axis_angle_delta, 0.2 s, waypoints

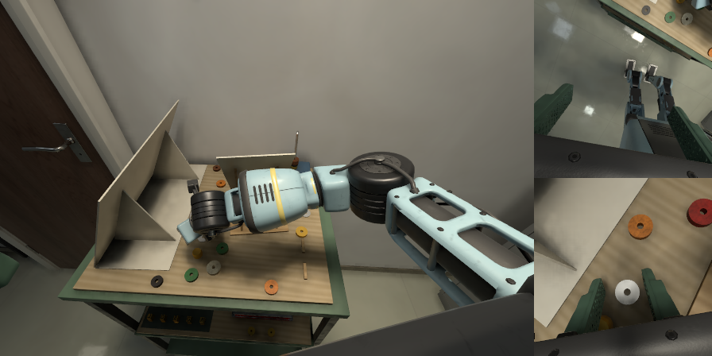R 517 93 49, 46 28 -84, 52 -85 0, 44. L 260 240 388, 0 0 -100, 0 -100 0, 110. Base. Head -12 43. Camera 139 -17 561, 72 -15 -68, -21 -98 0

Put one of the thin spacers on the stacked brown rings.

right position: -0.4 -0.3 -0.9
base: 0.0 0.0 0.0
